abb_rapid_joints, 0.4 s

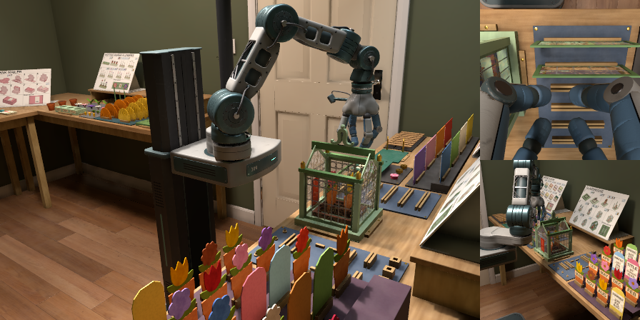R joints 46 -100 24 94 1 61 7, 422 206 176, 0 0 -100, 70 71 0, 34, tips 0 -26 158, 26 0 158, 0 27 158, -27 0 158. Torso joints 593. Base. Camera 868 -980 552, -58 75 -32, 80 60 -4
MoveAbsJ [46.4,-99.5,24.2,94.4,0.6,61.3,7.2], vmax, fine, tool0;
g_MoveTo 33.7;
Set_thumb [0.0,-26.0,157.5];
Set_index [26.5,0.0,157.7];
Set_middle [0.0,26.7,157.9];
Set_ring [-26.9,0.0,157.9];
Set_torso [592.9];
Set_base [0.0,0.0,0.0];

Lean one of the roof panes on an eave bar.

MoveAbsJ [42.9,-100.1,33.2,90.8,0.5,55.9,11.5], vmax, fine, tool0;
g_MoveTo 33.6;
Set_index [26.4,0.0,157.7];
Set_middle [0.0,26.6,158.0];
Set_ring [-26.8,0.0,157.9];
